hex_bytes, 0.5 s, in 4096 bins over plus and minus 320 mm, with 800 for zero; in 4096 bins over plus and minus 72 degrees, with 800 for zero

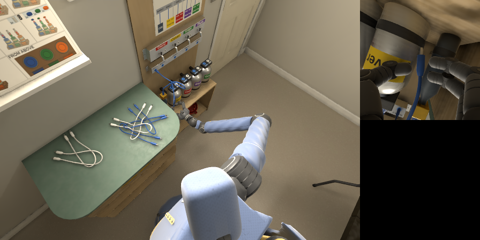R 13 1331 864, -61 27 75, -67 33 -66, 29, tips 0 -26 158, 15 25 161, -15 25 160. Base. Camera 1950, 4 88 48, 100 -5 0

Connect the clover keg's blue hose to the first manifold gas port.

7F780481E8067F47FAE0C80081A8008007D48008007DA7FF800800800
